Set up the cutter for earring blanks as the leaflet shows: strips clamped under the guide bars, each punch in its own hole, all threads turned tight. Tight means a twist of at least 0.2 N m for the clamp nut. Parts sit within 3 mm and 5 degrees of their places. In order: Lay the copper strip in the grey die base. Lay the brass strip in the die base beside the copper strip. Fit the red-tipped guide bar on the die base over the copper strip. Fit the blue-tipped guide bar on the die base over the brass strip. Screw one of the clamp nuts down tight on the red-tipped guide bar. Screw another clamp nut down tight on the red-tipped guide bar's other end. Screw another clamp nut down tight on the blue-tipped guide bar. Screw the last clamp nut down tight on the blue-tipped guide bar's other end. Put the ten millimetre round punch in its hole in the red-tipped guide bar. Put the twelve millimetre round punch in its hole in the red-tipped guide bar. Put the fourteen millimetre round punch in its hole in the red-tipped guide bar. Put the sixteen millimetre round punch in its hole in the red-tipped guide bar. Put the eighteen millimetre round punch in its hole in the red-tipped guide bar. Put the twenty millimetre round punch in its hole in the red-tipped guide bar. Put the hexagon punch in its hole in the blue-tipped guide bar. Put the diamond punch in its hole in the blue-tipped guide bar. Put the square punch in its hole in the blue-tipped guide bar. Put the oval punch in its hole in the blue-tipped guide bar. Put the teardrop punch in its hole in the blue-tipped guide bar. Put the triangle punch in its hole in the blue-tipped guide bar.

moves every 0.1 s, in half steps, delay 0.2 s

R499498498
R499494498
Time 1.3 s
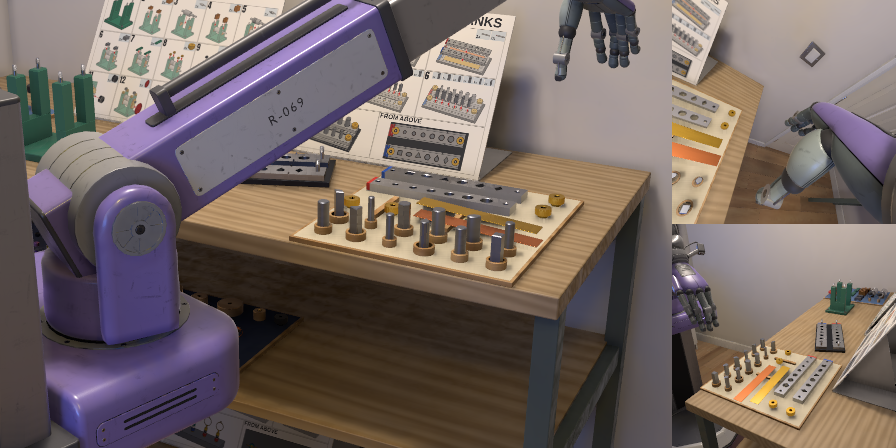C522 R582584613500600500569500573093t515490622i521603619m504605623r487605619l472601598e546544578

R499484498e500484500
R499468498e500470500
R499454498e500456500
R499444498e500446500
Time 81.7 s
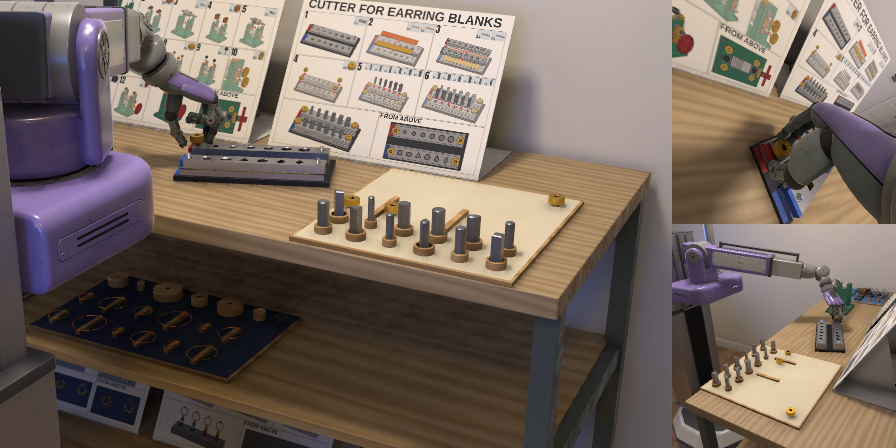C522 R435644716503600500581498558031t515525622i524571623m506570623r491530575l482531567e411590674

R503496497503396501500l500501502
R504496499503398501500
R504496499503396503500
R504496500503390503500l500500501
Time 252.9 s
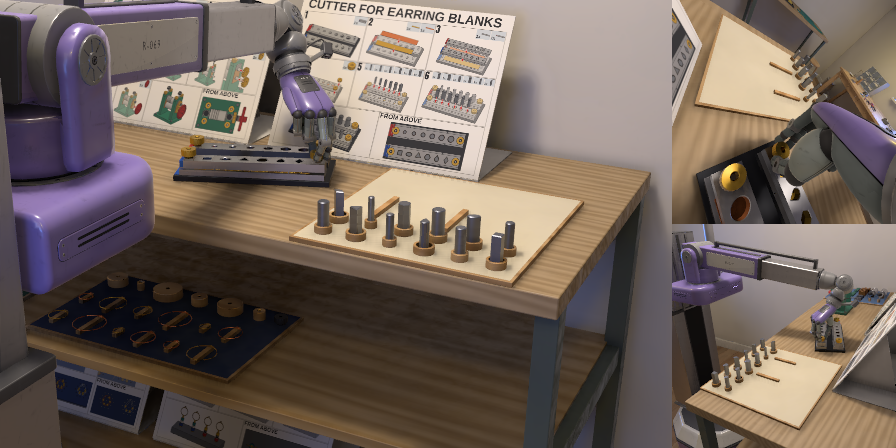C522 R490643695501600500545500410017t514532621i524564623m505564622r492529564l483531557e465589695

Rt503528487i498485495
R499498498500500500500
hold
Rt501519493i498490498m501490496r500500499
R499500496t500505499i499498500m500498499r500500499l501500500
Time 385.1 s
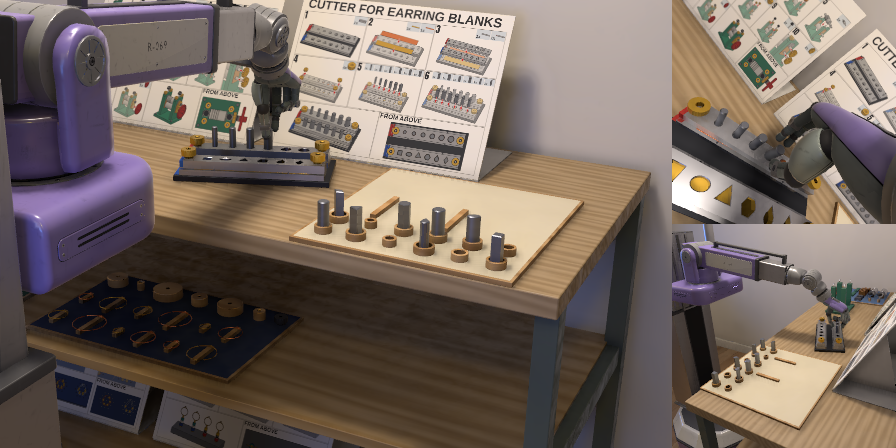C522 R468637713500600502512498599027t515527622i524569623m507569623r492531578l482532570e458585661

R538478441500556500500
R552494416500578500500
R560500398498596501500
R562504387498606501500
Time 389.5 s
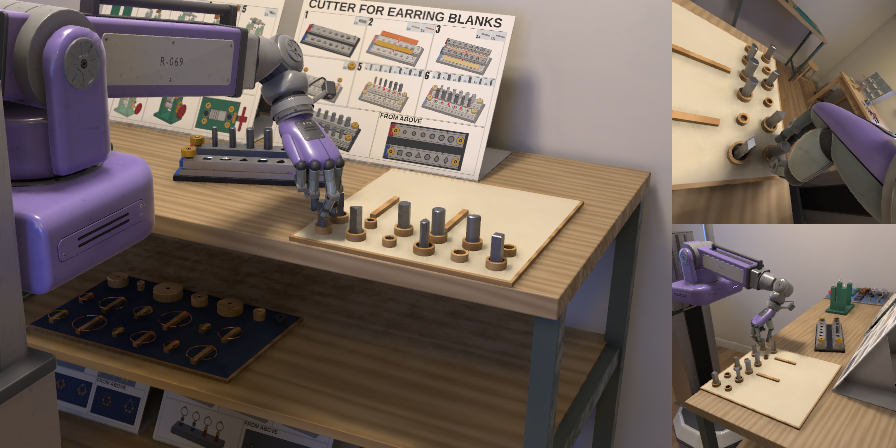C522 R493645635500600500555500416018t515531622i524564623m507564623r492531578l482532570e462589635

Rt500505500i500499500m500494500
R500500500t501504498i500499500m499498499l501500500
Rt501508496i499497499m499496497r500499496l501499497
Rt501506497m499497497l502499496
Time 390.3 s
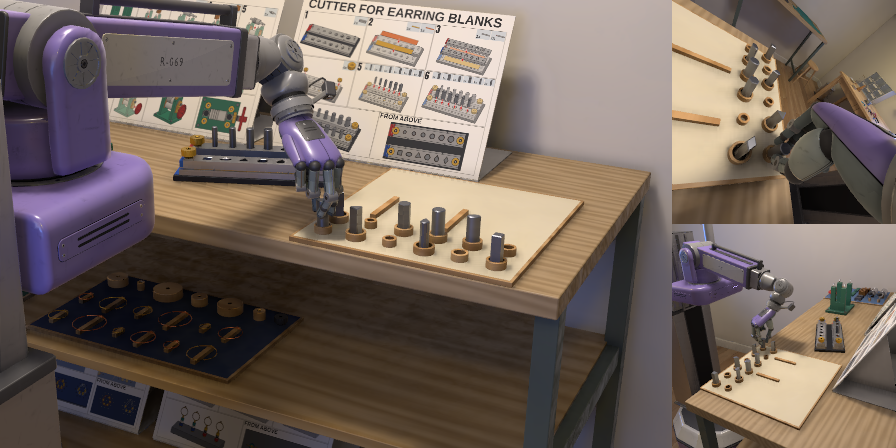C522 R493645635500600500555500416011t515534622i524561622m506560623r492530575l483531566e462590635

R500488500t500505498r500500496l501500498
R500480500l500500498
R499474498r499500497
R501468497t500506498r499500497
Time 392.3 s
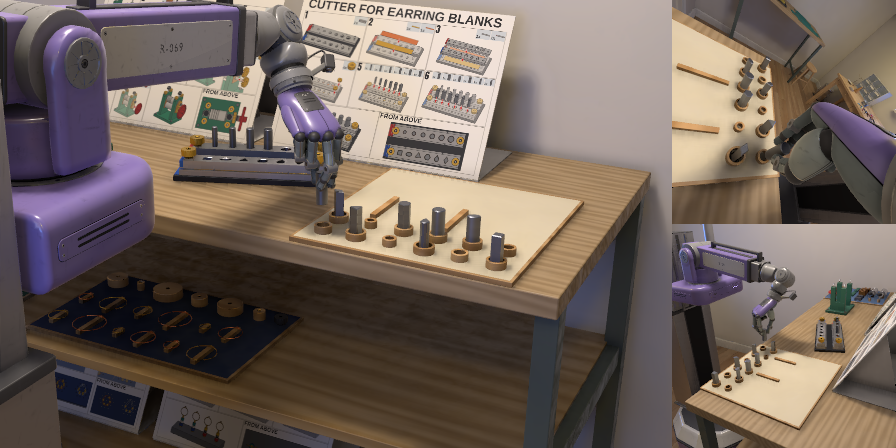C522 R493634638500600500555500417011t515534621i524560622m506560623r492529566l483531559e462581638

R474498617503494501500
R471498622503494501500
R470498625501494502500
R471498622501494502500
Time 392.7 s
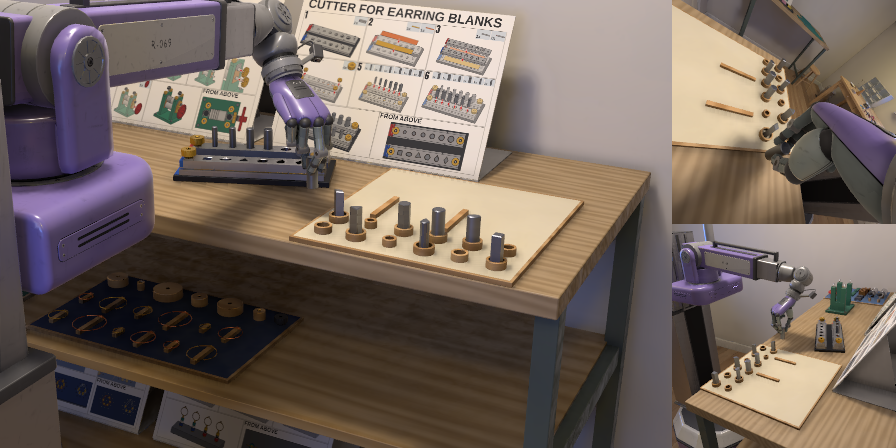C522 R488635658500600499558500418011t515534621i524560622m506560623r492529566l483531559e459582656

R472498619503494501500
R473498621503494501500
R472498619
R473498615501496502500
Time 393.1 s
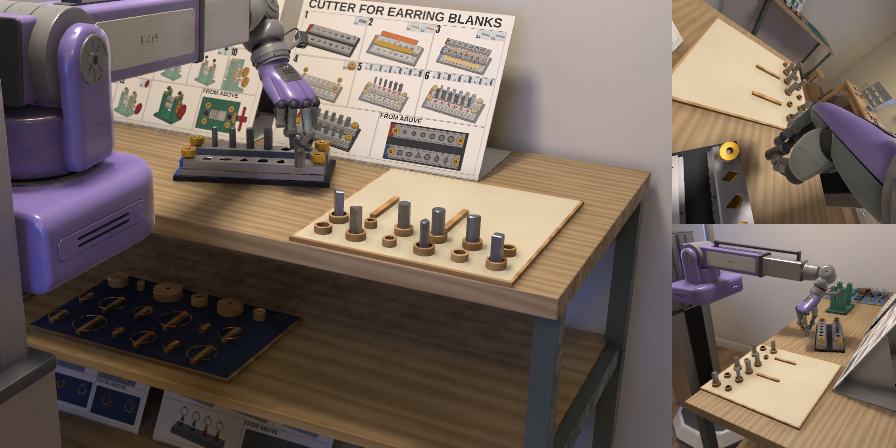C522 R482635683499600499561500421011t515534621i524560622m506560623r492529566l483531559e454582680

R477498597503496501500
R481498575503496501500
R491498544
R496496523
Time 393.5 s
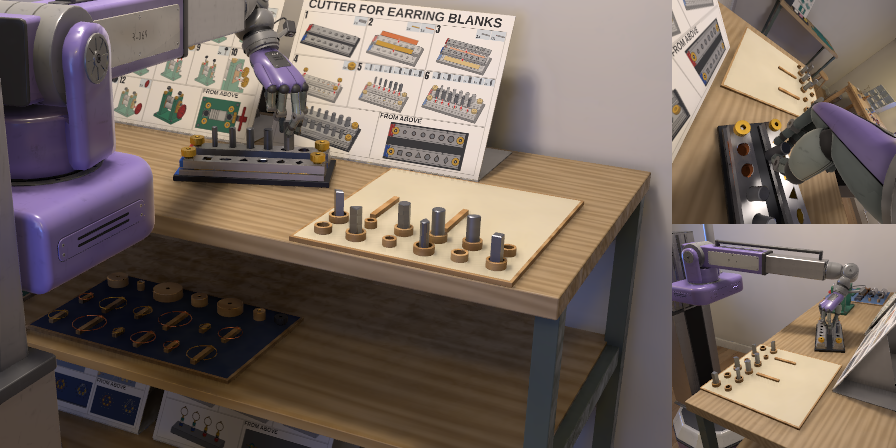C522 R476635707499600499563500423011t515534621i524560622m506560623r492529566l483531559e450582702

hold
R500496500
Rt501505498i498496499m500496498
hold
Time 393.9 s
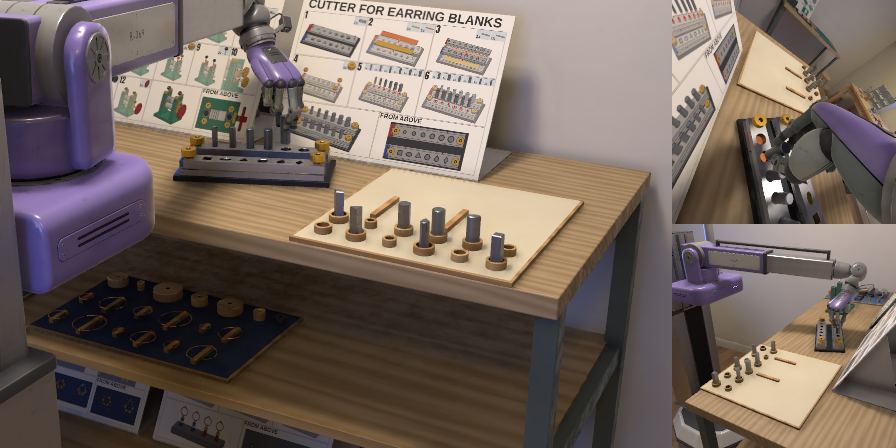C522 R475635713498600500564501423011t515534621i524560622m506560623r492529566l483531559e449582708

hold
R501498497500498500500
hold
R500498496504488500500
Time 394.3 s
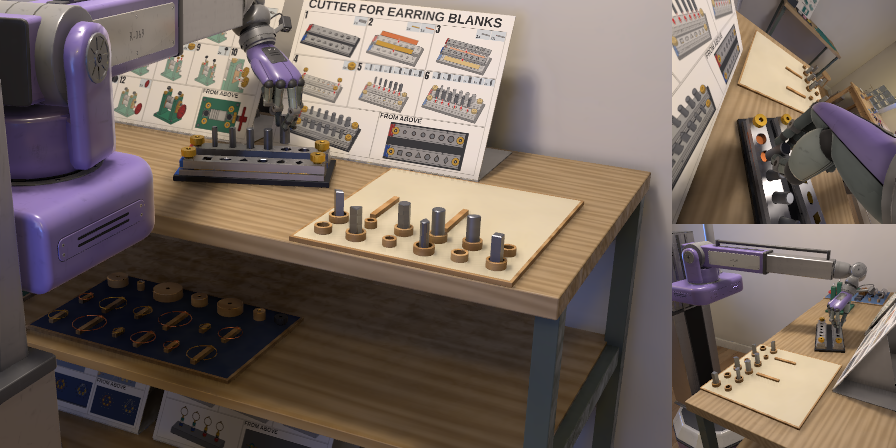C522 R475635714498600500564501423011t515533621i523560622m506560622r492529566l483531559e449582708

R502498495509478501500
R502502495511474500500
R503506497509478501500
R501506497
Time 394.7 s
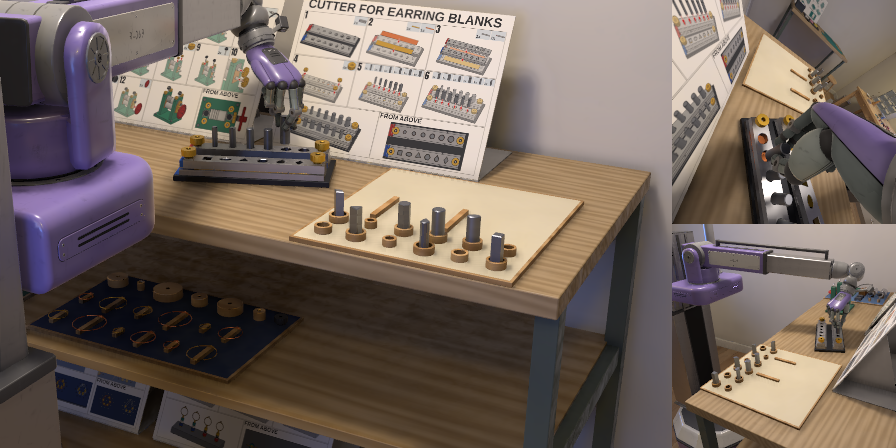C522 R475635713498600502570503429011t515533621i523560622m506560622r492529566l483531559e448582705

R501506497
R501504497500508500500
R501502497500520500500
R501500497500526500500
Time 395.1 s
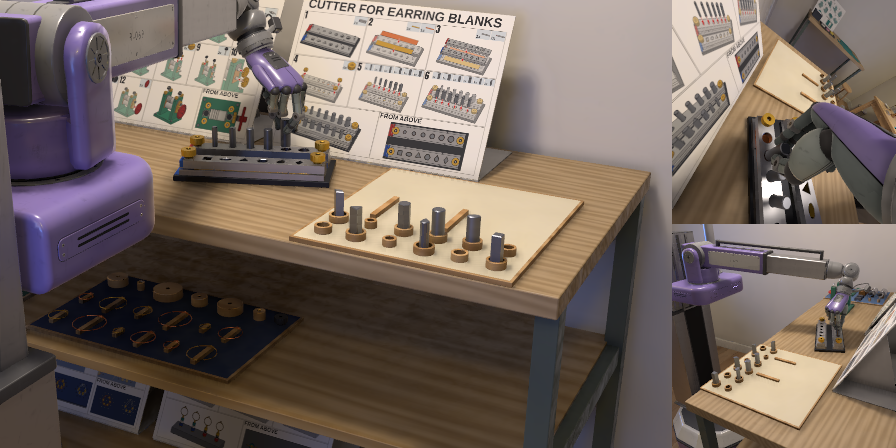C522 R475637714497600506577506436011t515533621i523560622m506560622r492529566l483531559e447583701

R501500497500528500500t500506498m500498499
R501500497500530500500
R501500497500530500500
R500500496500526500500
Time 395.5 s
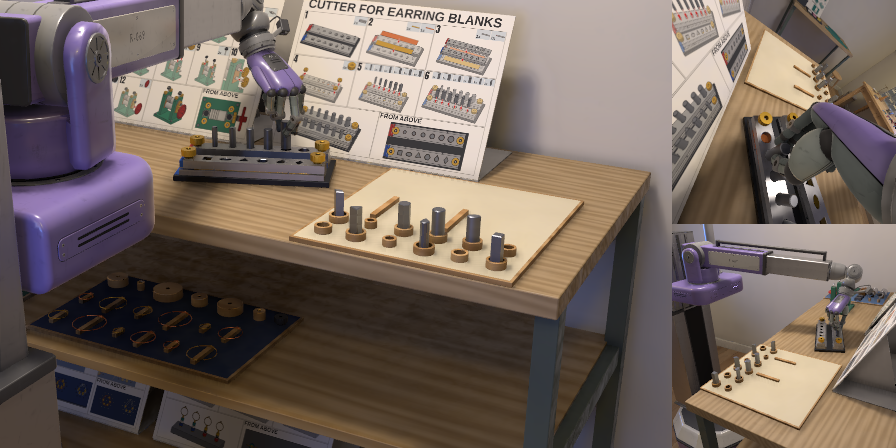C522 R475638714498600506566506425011t515533621i523560622m506560622r492529566l483531559e449584705

R500500496501520502500
R501500497501512502500
R501498497
hold
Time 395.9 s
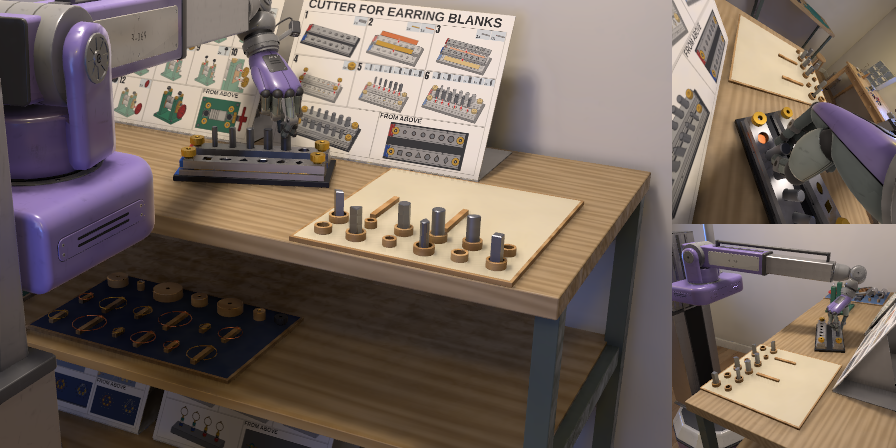C522 R475638713499600506551506414011t515533621i523560622m506560622r492529566l483531559e452584708

hold
hold
hold
R501496497
hold
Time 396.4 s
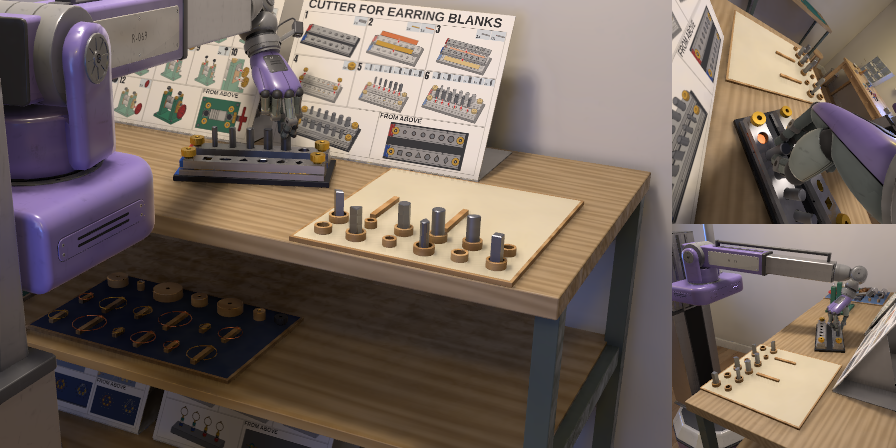C522 R475638713499600506549506413011t515533621i523560622m506560622r492529566l483531559e453584708

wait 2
R500500496500494500500
R500502496500488500500
R501506497502484499500
R501506497502482499500
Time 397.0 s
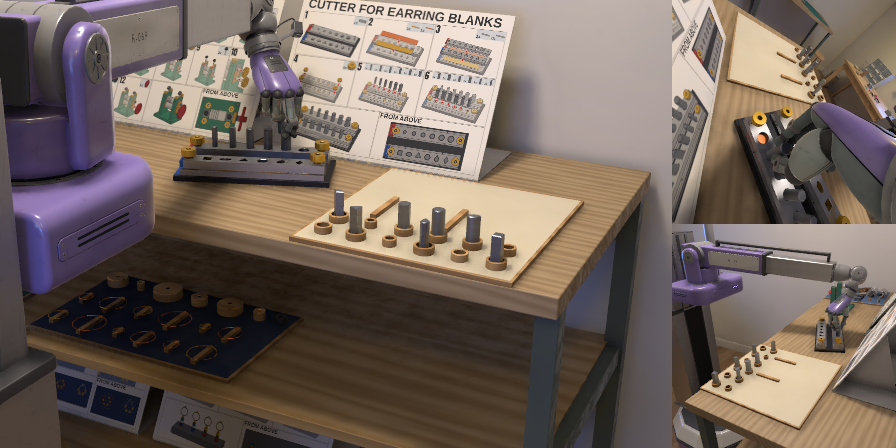C522 R476639713499600506551506414011t515533621i523560622m506560622r492529566l483531559e453584708

R501506497500484500500t500505499i500496499
R499502498500490500500
R499500498
hold
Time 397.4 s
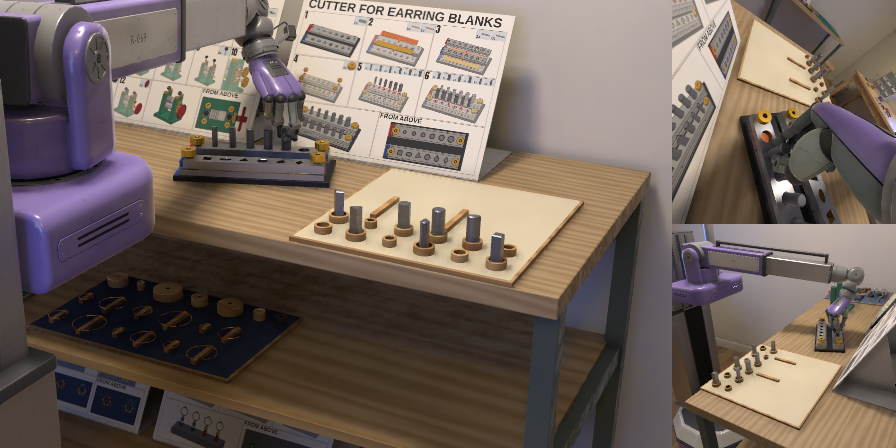C522 R476640713498600506560506421011t514533621i523560622m506560622r492529566l483531559e451586706

hold
hold
R501498497500498500500t500503500i500498500m500499500
Rt500500499i499500500m499500500r500500501l500500501
Rt500499500i500501500m500501500r500500501l500500501
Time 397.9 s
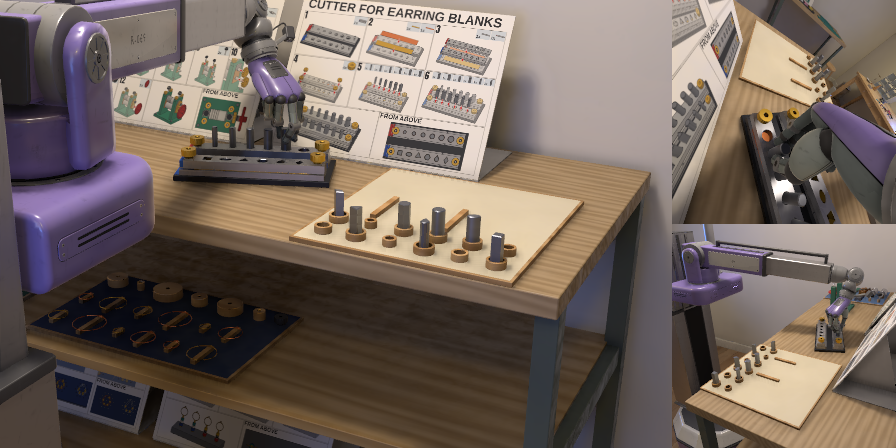C522 R475641713498600506561506421011t514533622i524560622m506560622r492529566l483531559e450586705

Rr500500499l501500500
Rt500499500i500501500m501501500r500500499l500500499
Rt500499500i500502500m500502500
Rt500497500i500503500m500503500
Rt500497500m500503500r500500501l501500501
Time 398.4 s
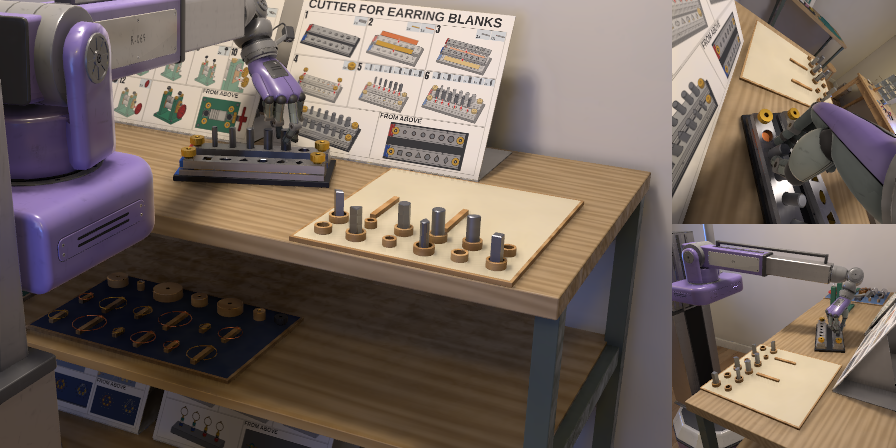C522 R476641713498600506562506422015t514531622i524561623m506562623r493529566l483530558e450586705

Rt501497500i500503500m500503500r499501506l500501504
Rm500503500r499501507l500501506
Ri500502500l500500504
Ri500502500r499501506l500501508
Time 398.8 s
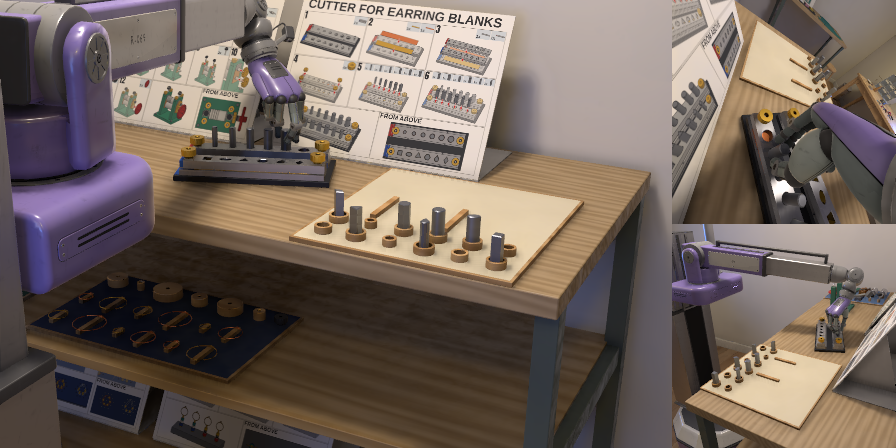C522 R476641713498600506562506422022t514528622i524565623m506566623r492529570l482531561e450586705

Rr500501503
Rr500501503l500501506
Rr500501502l500501502
Rl500501502
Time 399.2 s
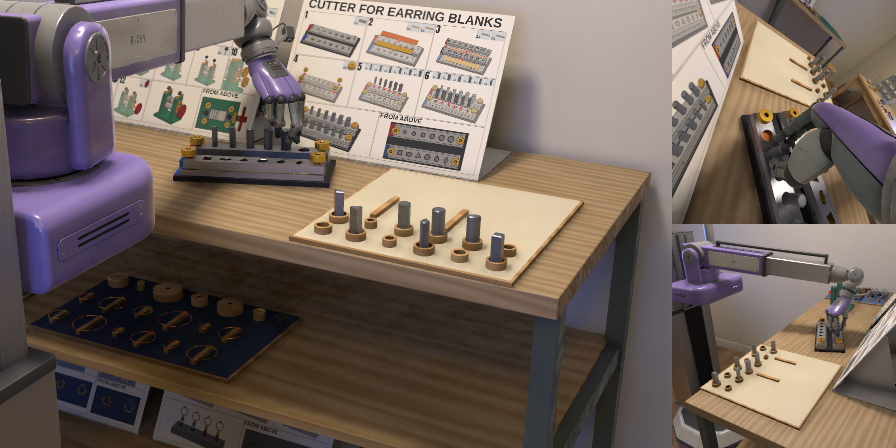C522 R476641713498600506562506422024t515528622i524567623m506567623r492531577l482532569e450586705

hold
R501496497t500498500i500503500m500502500
R501492497m500503500
R501488497t500498500
R500482496
R500474496
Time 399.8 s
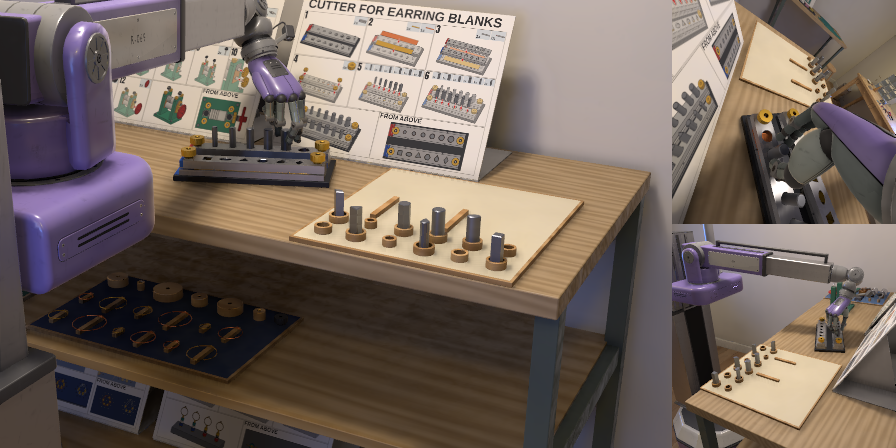C522 R476640713498600506562506422028t515526622i524569623m506569623r491532579l482532570e450586705

R503460492
R511450483
R531458456500502500500
R550478430
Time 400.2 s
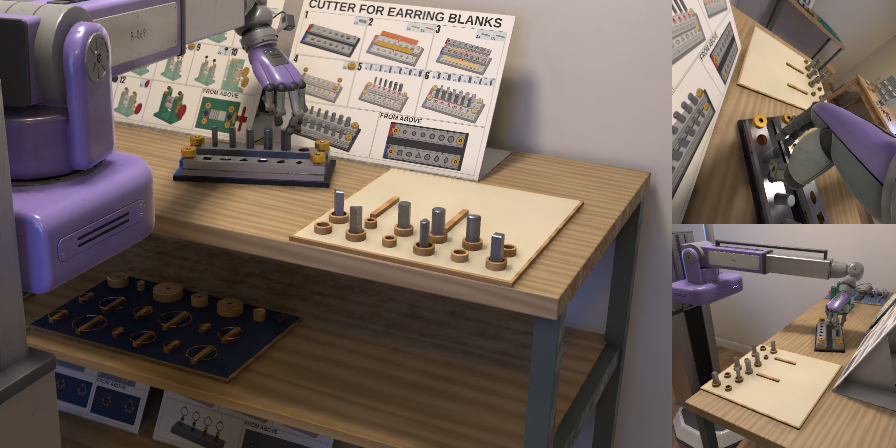C522 R476634713498600506562506422029t515526622i524570623m506570623r491532579l482532570e450581705

R571494400497502499500
R585500380497502499500
R592504371497504499500
R597506365497504499500
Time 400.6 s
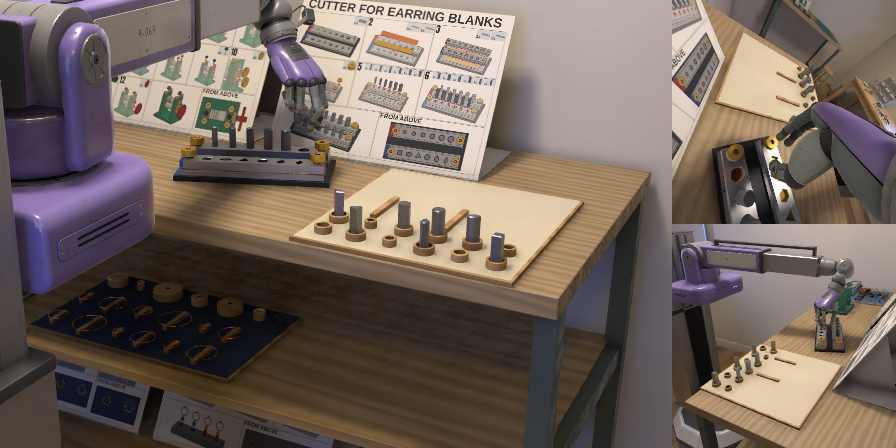C522 R487630698498600505561505421029t515525622i524570623m506570623r491532579l482532570e458577693

R595510366495504498500
R595510366
R595510368497504497500
R597510367497504499500
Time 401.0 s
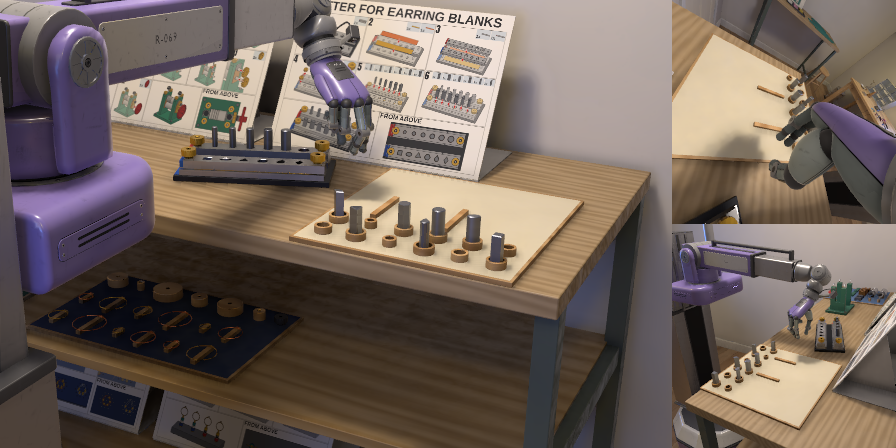C522 R506632671499600504559504419029t515525622i524570623m506570623r491532579l482532570e473578670

R595512368496504500500
R590512372495504498500
R580510389
R563508412
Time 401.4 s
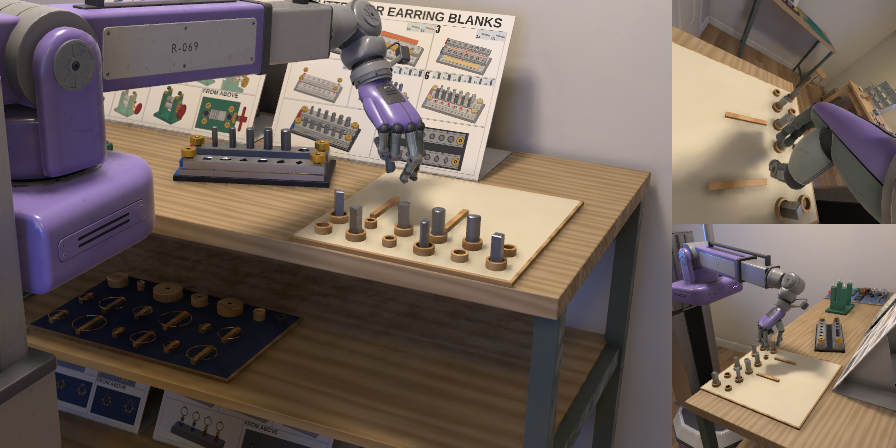C522 R525634644499600502557502418029t515525622i524570623m506570623r491532579l482532570e489581648

R541504444
R522502468
hold
R503500497497502499500
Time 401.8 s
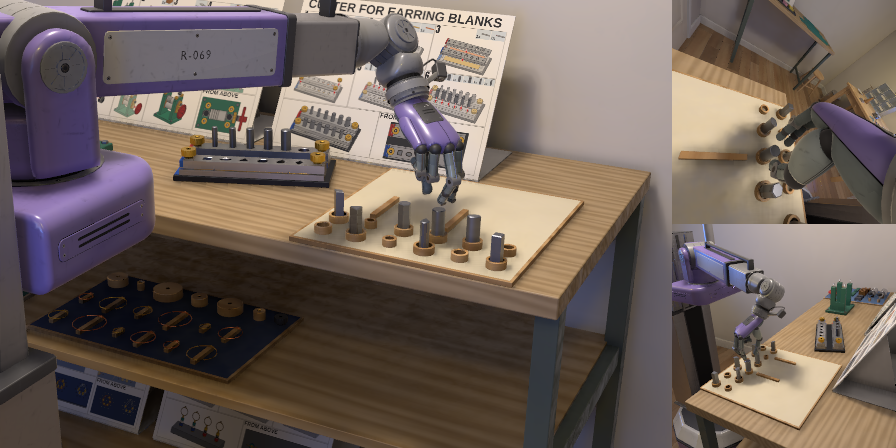C522 R536636629499600501556501417029t515525622i524570623m506570623r491532579l482532570e499582633

hold
hold
hold
hold
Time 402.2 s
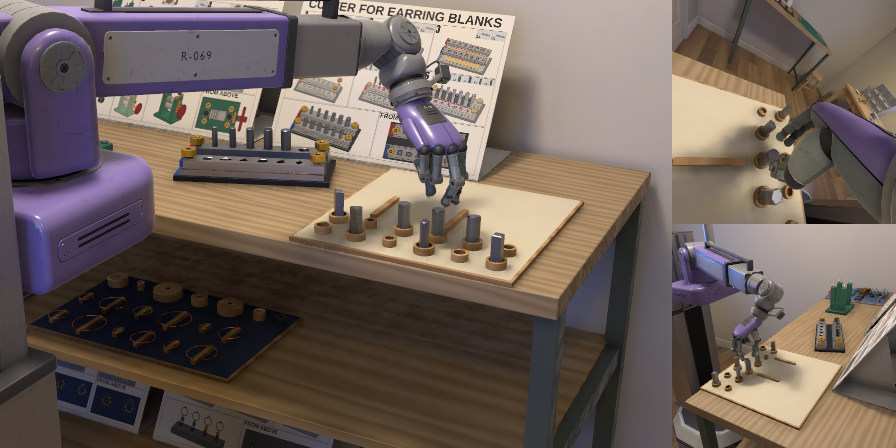C522 R537636628500600500556500417029t515525622i524570623m506570623r491532579l482532570e500583632

hold
R498500501
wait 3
R499506498
R497512499
R497522497
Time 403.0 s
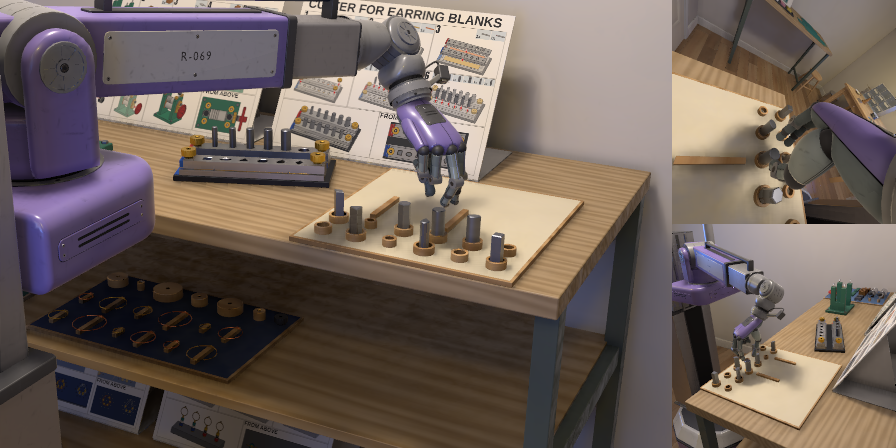C522 R537636628500600500556500417029t515525622i524570623m506570623r491532579l482532570e500583632

R497528497
R499528498502500499500
R500524500
R499518498
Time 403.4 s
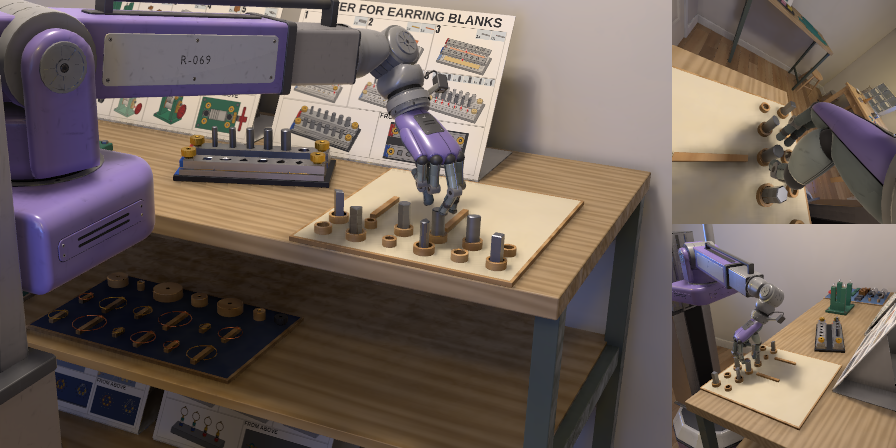C522 R536641628500600500556500417029t515525622i524570623m506570623r491532579l482532570e499587632

R499512498
hold
hold
hold
